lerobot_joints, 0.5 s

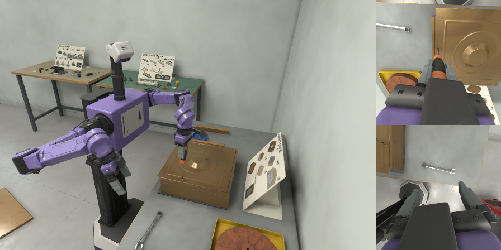R joints 105 108 100 128 -42 -109 33, 378 -408 274, 34 16 -93, 42 -91 0, 94. L joints 105 -5 91 62 -35 -121 -71, 493 -103 260, -2 1 -100, 1 100 1, 30. Torso joints 740. Base. Camera 900 -983 941, -35 81 -47, 91 42 3
{"right_j1.pos": 104.8, "right_j2.pos": 107.6, "right_j3.pos": 100.3, "right_j4.pos": 127.9, "right_j5.pos": -41.6, "right_j6.pos": -109.2, "right_j7.pos": 32.6, "right_grip.pos": 100, "left_j1.pos": 104.8, "left_j2.pos": -4.9, "left_j3.pos": 91.5, "left_j4.pos": 62.1, "left_j5.pos": -34.5, "left_j6.pos": -121.0, "left_j7.pos": -71.2, "left_grip.pos": 32, "t1.pos": 740.3, "forward.pos": 0.0, "left.pos": 0.0, "turn_left.pos": 0.0}

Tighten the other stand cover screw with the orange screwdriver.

{"right_j1.pos": 104.8, "right_j2.pos": 107.7, "right_j3.pos": 100.2, "right_j4.pos": 127.9, "right_j5.pos": -41.7, "right_j6.pos": -109.1, "right_j7.pos": 32.5, "right_grip.pos": 100, "left_j1.pos": 116.0, "left_j2.pos": -4.9, "left_j3.pos": 75.8, "left_j4.pos": 63.8, "left_j5.pos": -25.1, "left_j6.pos": -105.8, "left_j7.pos": -9.4, "left_grip.pos": 0, "t1.pos": 740.9, "forward.pos": -0.2, "left.pos": 0.0, "turn_left.pos": 0.0}
